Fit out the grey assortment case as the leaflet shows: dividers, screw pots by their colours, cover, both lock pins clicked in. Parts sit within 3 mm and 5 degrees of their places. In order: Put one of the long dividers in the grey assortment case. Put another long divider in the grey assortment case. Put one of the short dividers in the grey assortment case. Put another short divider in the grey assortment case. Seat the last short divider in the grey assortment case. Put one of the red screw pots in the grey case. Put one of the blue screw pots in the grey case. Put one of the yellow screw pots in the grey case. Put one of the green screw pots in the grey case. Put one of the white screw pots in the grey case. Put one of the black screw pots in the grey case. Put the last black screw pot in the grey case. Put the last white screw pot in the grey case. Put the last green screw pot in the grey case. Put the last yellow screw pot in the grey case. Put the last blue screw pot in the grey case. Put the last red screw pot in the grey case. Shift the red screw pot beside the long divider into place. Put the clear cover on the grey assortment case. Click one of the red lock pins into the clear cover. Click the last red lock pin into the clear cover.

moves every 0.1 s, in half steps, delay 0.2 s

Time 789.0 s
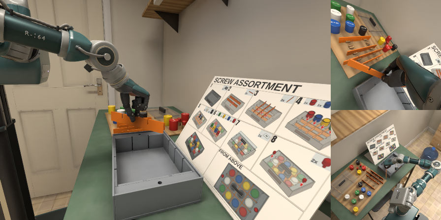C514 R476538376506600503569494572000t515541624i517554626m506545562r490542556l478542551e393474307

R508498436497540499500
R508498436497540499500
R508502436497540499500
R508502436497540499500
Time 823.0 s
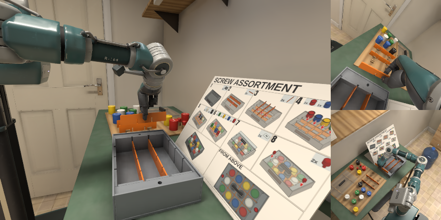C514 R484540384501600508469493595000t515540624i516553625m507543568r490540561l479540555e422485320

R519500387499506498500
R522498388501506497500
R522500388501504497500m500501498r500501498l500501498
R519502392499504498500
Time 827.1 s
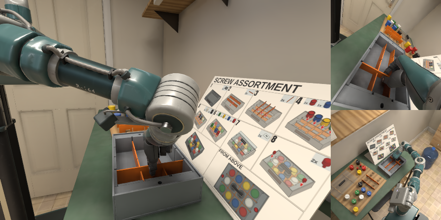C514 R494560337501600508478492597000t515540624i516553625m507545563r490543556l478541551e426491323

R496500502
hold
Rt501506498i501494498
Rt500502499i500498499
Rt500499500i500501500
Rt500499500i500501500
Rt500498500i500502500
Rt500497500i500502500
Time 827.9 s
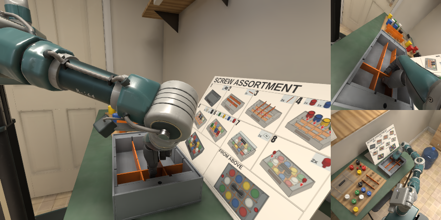C514 R494561337501600508479493597000t515539624i516555625m507545563r490543556l478541551e426491323

Rt500495500i499505500m500500502r500499501l500499501
Rm500501504r500499502
Rm500499505r500498506l500499504
Rm499498507r500499504
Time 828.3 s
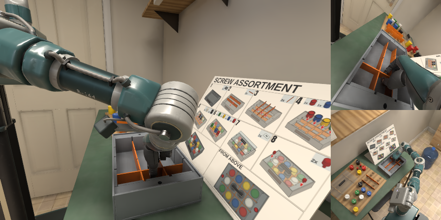C514 R494562337501600508478493597002t515535624i516558625m507545564r490543556l478541551e426491323

R496492502r500498507l501499506
R496470502m500499505
R495444507m500500502r500499504l501499504
R488430533m500500502
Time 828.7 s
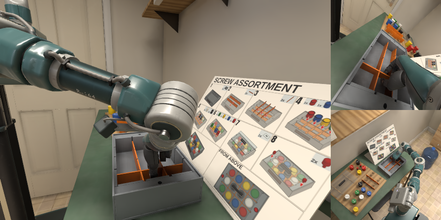C514 R494561337501600508478493597003t515534624i516560625m506543571r490540563l478540556e425490323

R480436566500498500500r500500501
R474458594500496500500
R469482608500494500500m500500501
R468494613501494502500
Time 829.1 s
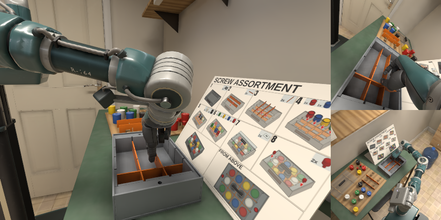C514 R492548346501600507477493597003t515533624i516560625m506543574r490540566l479539559e420485318

R469498615501496502500
R469500615500496500500
R467500616500494500500
R467498616500494500500e523504515
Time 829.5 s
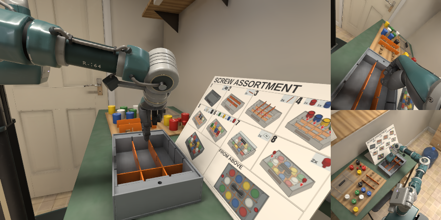C514 R486547369500600507474493596003t515533624i516560625m506543574r490540566l479539559e420485318

R469500615500496500500e529506521
R470498614500496500500e533508526
R468500613500494500500
R468500613
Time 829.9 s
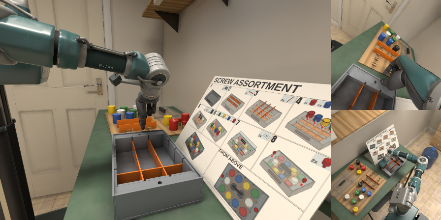C514 R480547393500600506471494595003t515533624i516560625m506543574r490540566l479539559e425487322

R469504610502496499500
R476512589500496500500
R481520564500496500500
R489516532
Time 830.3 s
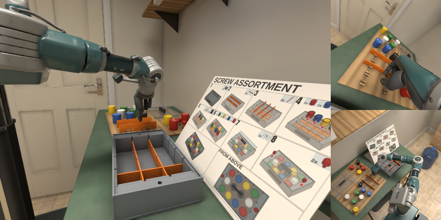C514 R474547415499600507467494594003t515533624i516560625m506543574r490540566l479539559e433491330

hold
R498498501
hold
R496500502
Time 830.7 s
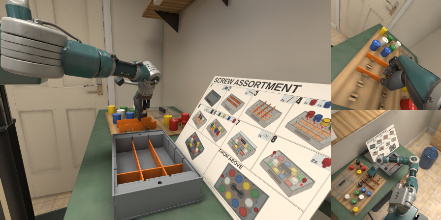C514 R472550421499600506466494594003t515533624i516560625m506543574r490540566l479539559e435492332

R496510502
R496520500
R496530500e501504502
R496534500502500499500e501504502
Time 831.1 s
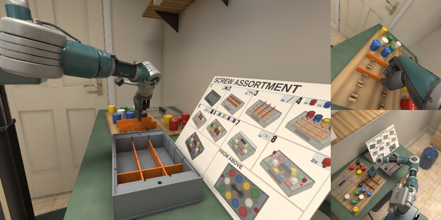C514 R472551421499600506466494594003t515533624i516560625m506543574r490540566l479539559e435493332

R496532502
R496528502500500500500
R496516502
hold
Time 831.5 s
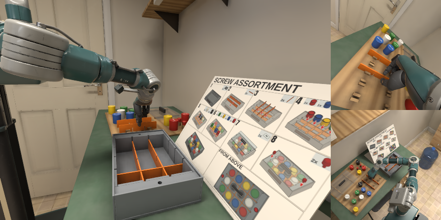C514 R472558421499600507466493594003t515533624i516560625m506543574r490540566l479539559e435494333

hold
Rt500503500i500497500
Rt500505500i501495500
Ri501495500
Rt500505500i501495500
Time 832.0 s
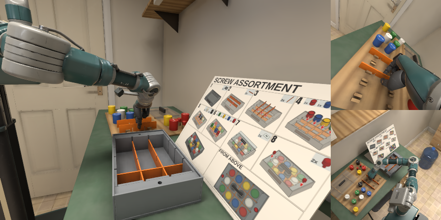C514 R472560422499600507466493594002t515535624i516559626m506543574r490540566l479539559e435494333

Rt500504500i500495500
Rt500504500i500495500
Rt500502499
Rt501507497i502492497m500500498r500501498l500501499
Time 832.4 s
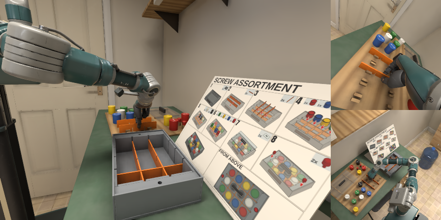C514 R472560422499600507466493594000t515539625i516555626m506543574r490540566l479539559e435494333

R498496501t501509496i502491496m500500497r500500497l501500497
R498474501t501511497m500500497
R497448499t500510497i501490497m500500497r500500497l501500497
R501422493m500500497r500500497
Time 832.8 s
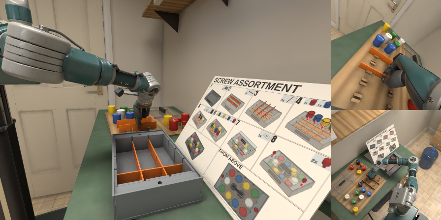C514 R472559422499600507466493594000t515540624i517553626m506543572r491540564l479539557e435494333

R503412480t501508497m500500497l500500498
R509430448500502500500m500500497r499500497l500500498
R515460419502504499500
R521482400501506497500m500500497r500501497l500501498
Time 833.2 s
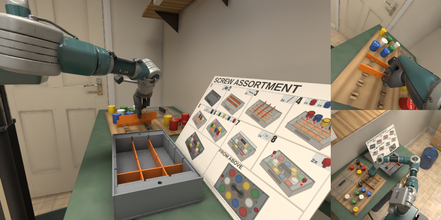C514 R473544418499600507466493594000t515540624i516553626m506543569r491540561l479539555e432489329

R523492394
R522498397499504498500m500500497r500501498l500501498
R523500399499504498500
R522500397501506497500
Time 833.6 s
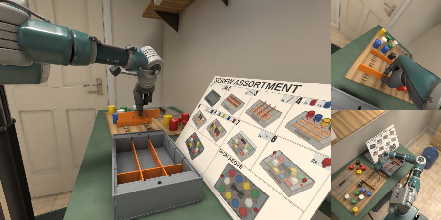C514 R478540397501600508469493595000t515540624i516553626m506544565r491541558l479540552e423486321

R522498397m500501499r500501499l500501499
R521498395499504498500
R522498397499504498500
R522500397499506498500m500501499r499502499
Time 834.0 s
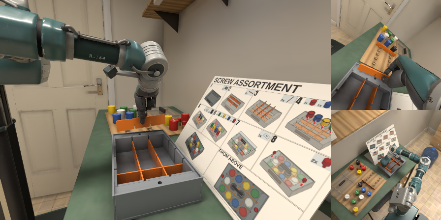C514 R483540376503600509472493596000t515540624i516553626m506544563r490541556l478541551e417483317

R520502402499504498500
R516508420499504498500
R510514445499502498500
R504512473
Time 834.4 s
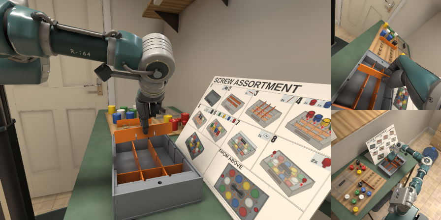C514 R488541355504600508475493597000t515540624i516553626m506545562r490543555l478542551e416483316

hold
hold
R496498502
hold
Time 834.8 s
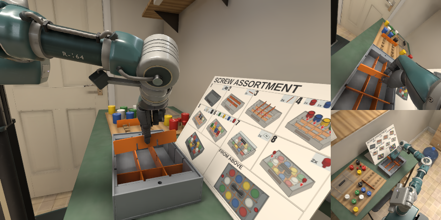C514 R489543350505600508476493597000t515540624i516553626m506545562r490543555l478542551e416483316

hold
hold
R498496501
hold
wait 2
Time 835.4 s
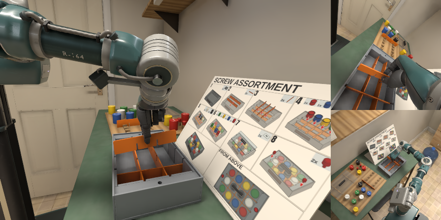C514 R489543349505600508476493597000t515540624i516553626m506545562r490543555l478542551e416483316

R496500502503504501500
R496500502505508502500
R498502501508510503500
R498502501506508504500
R497504504504504503500
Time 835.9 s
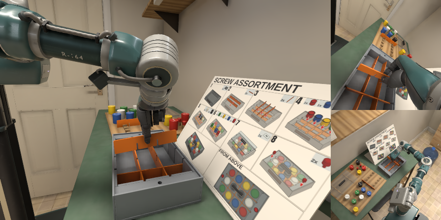C514 R489543350504599510480491597000t515540624i516553626m506545562r490543555l478542551e416483316

R497504504503502501500
R496508502
R496510500
R495510503
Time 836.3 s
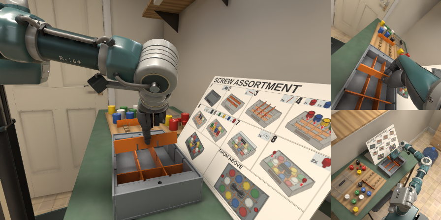C514 R490544350503599513483487598000t515540624i516553626m506545562r490543555l478542551e416484316

R495506503499502498500
R492506502
R491504500500502500500
R496506500
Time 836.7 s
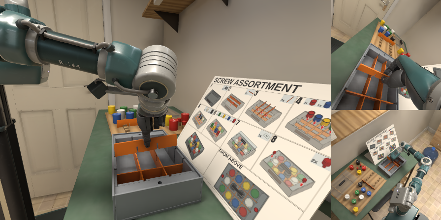C514 R489546350504599513483488598000t515540624i516553626m506545562r490543555l478542551e415483315

R498506501t503509497
R499504503499498503500
R497502504
R500502504499498503500
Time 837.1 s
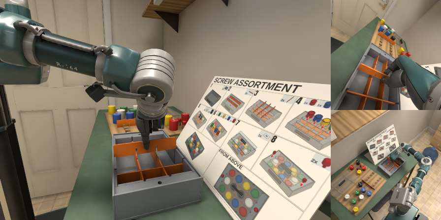C514 R489548350503599513484487598000t515540624i516553626m506545562r490543555l478542551e416484316

R499504503499498503500
R501506502497498504500
R501506502496500506500
R499504503
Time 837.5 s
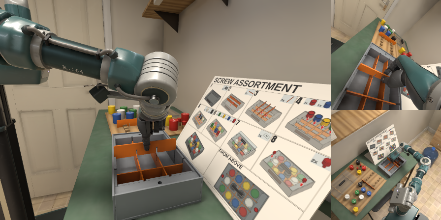C514 R489549350501599513483488598000t515540624i516553626m506545562r490543555l478542551e418485317

hold
hold
hold
R496512502502500499500
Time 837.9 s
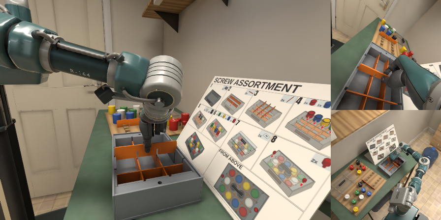C514 R489550350498599511483488598000t515540624i516553626m506545562r490543555l478542551e419486318

R496528502504500498500
R496538502
R497538499
R498532501
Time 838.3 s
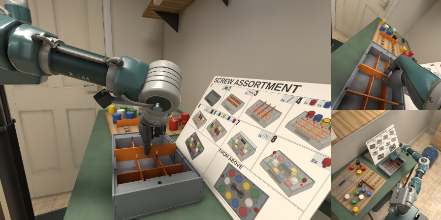C514 R489554350499599513483487598000t515539624i516553626m506545562r490543555l478542551e420487318

R496526502
R496514502499500498500
hold
R496502500
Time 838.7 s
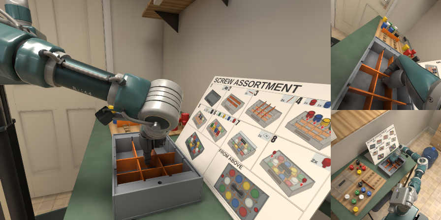C514 R490561350499599513483487598000t515539624i516552626m506545562r490543555l478542551e421489319

hold
Rt501507498i501493497
Rt500502499i500498499
Rt500499500i500501500
Rt500498500i500501500
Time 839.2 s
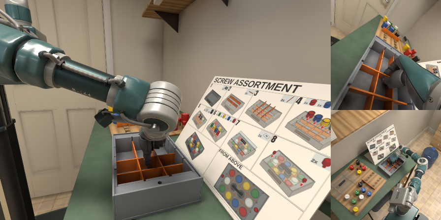C514 R490561350499599513483487598000t515540624i516553626m506545562r490543555l478542551e421489319

Rt501498500i500502500
Rt501497500i500502500
Rt500494500i499507500m500500502r500499501l500499501
Rt500495500r500499502
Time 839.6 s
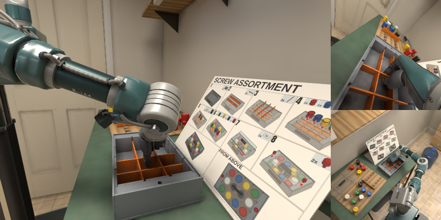C514 R490561350499599513483487598000t515537624i516555626m506545562r490543555l478542551e421489319

Rt499498500i499504500m500498507r500498506l500499504
Rm500498508r500499504l501499504
R496494502t500501500r500498507l501499506
R498472501m500501504r500499505
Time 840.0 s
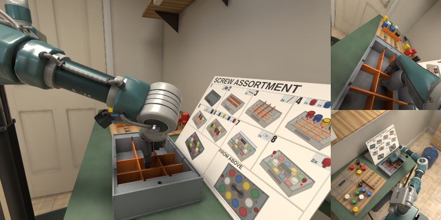C514 R489561350499599513483487598005t515533624i515561626m506544567r490541559l478540553e421489319

R496448506m500500502r500499504l501499504
R490434530m500500502r500500502l500500502
R482436556500498500500
R475456582498496501500m500500501
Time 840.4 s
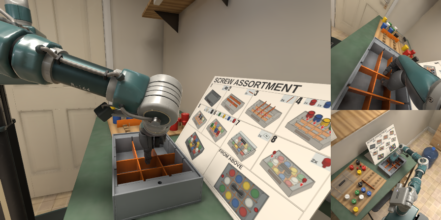C514 R489554351499599513483487598004t515533624i515560626m506544573r490540565l479539559e418486318

R471478598497494499500
R469494606497494499500
R467498607499494498500
R467498607500494500500
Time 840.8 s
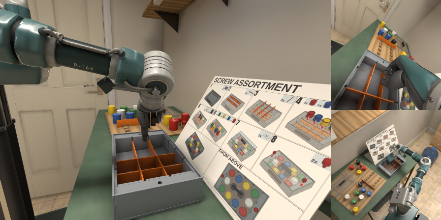C514 R485547368499599511480489597004t515533624i515560626m506543574r490540566l478539559e417485317

R469500606500494500500
R469500606497494499500e531510520
R469500606497494499500
R469496606499494498500
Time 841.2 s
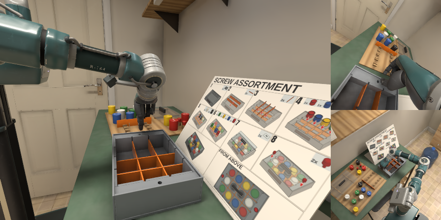C514 R478547390499599510476490596004t515533624i515560626m507543574r490540566l478539559e421487320

R466500605499494498500
R468498604499494498500
R469500606499494498500
R469500606499494498500
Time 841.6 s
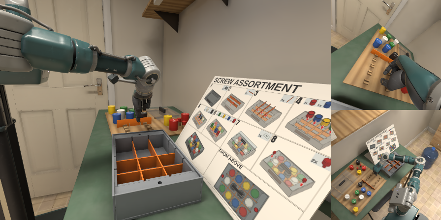C514 R472547412499600508471492595004t515533624i515560626m507543574r490540566l478539559e429491326

R470504600499494498500e546518555
R476512580499494498500e538512548
R482518556
R489514528500498500500
